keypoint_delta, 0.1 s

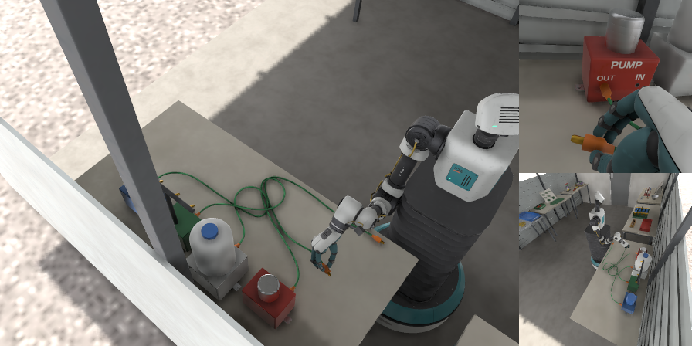R 201 1516 677, 6 87 -49, -94 -12 -33, 12, tips 16 32 124, 23 59 125, 7 59 125, -10 43 56, -22 42 51. Base. Camera 1608, -2 81 58, 100 2 0

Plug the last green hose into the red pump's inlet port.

R486499507461500493481503510t502515495i498491497m499492497r500500500l500500500
